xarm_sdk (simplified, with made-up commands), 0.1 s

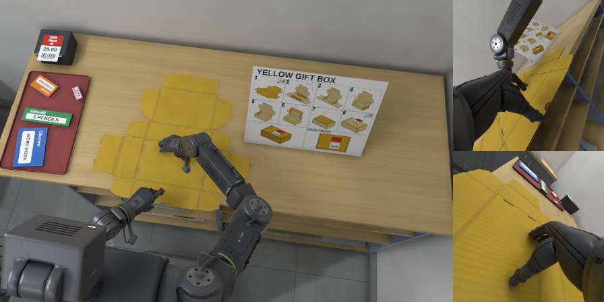R 511 -5 13, 0 3 -100, 25 97 3, 81, tips 13 -11 103, 18 89 104, 4 89 105, -11 90 102, -24 88 86. L 334 9 45, 33 -23 -91, -75 52 -41, 32, tips 13 -8 107, 13 -70 93, 5 -36 63, -8 -34 56, -18 -33 51. Base. Camera 76 -266 1303, 35 6 -93, 18 -98 0
right.set_servo_cartesian([511.0, -4.7, 12.9, 178.5, -0.3, 165.5])
right.set_gripper_position(850)
right.move_thumb(12.7, -10.8, 103.2)
right.move_index(17.7, 89.0, 104.3)
right.move_middle(3.7, 89.4, 104.8)
right.move_ring(-10.5, 89.9, 102.2)
right.move_little(-23.6, 87.9, 85.7)
left.set_servo_cartesian([334.4, 9.0, 44.7, -156.0, -0.2, -124.5])
left.set_gripper_position(338)
left.move_thumb(13.4, -8.4, 106.8)
left.move_index(12.8, -69.8, 92.9)
left.move_middle(5.3, -36.3, 62.5)
left.move_ring(-8.0, -34.0, 55.8)
left.move_little(-17.8, -32.5, 50.6)
base.move(0.0, 0.0, 0.0)

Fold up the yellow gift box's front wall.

right.set_servo_cartesian([510.2, -5.3, 6.1, 178.8, -0.2, 165.5])
right.move_thumb(12.5, -10.3, 103.3)
right.move_middle(3.3, 89.6, 105.3)
right.move_ring(-10.6, 89.9, 102.2)
left.set_servo_cartesian([334.0, 7.5, 36.9, -156.1, -0.2, -124.5])
left.set_gripper_position(362)
left.move_thumb(12.8, -6.1, 94.0)
left.move_index(12.8, -68.1, 91.0)
left.move_middle(5.3, -36.3, 62.4)
left.move_little(-17.4, -32.6, 51.3)
base.move(0.1, 0.0, 0.0)
